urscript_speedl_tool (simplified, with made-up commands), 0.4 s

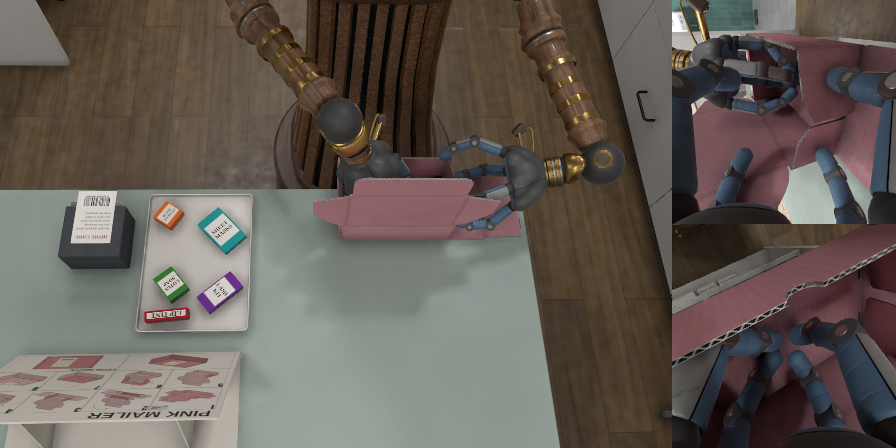R 153 1179 565, 40 91 -13, 39 -29 -87, 17, tips 0 -16 174, 21 0 177, 0 21 177, -17 1 175. L 283 1112 566, -93 38 -1, 26 66 71, 123, tips 0 72 178, 71 0 178, 0 -71 179, -71 0 178. Base. Camera 2040, 3 92 40, 100 -4 0

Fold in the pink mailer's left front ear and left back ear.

right: speedl(in_tool([0.000, 0.000, 0.000, 0.00, 0.00, 0.00]), a=5)
right: rq_move(222)
right: set_thumb([0.000, 0.000, 0.000])
right: set_index([0.005, 0.000, 0.002])
right: set_middle([0.000, 0.005, 0.002])
right: set_ring([-0.002, -0.002, 0.003])
left: speedl(in_tool([0.013, -0.014, 0.063, 0.00, 0.00, 0.00]), a=5)
left: rq_move(93)
left: set_thumb([0.000, 0.000, 0.000])
left: set_index([0.000, 0.000, 0.000])
left: set_middle([0.000, 0.000, 0.000])
left: set_ring([-0.002, 0.000, 0.002])
set_base([0.000, 0.000, 0.000])
